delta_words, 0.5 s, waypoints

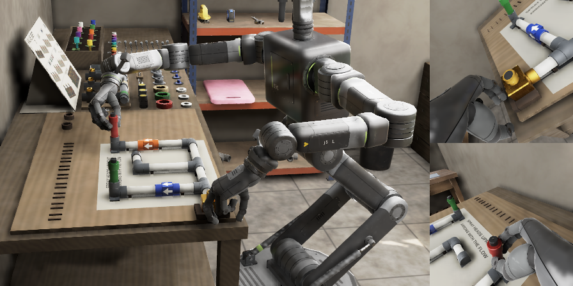R -286 619 1621, 45 72 -53, -75 -2 -67, 13, tips 17 34 123, 24 63 125, 6 61 125, -10 43 56, -22 42 51. L 45 683 1200, 0 100 0, 99 0 15, 42, tips 15 -18 124, 24 -75 125, 6 -75 125, -10 -40 66, -21 -39 59. Base. Camera 1571, 1 38 92, 100 -2 0

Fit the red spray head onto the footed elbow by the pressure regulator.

R right 1 near 1 tipaway 0 open 4t500497500i499503500m500503500r500500500l500500500 L right 0 close 1t500500500m500500500r500500500l500500500 B500500500
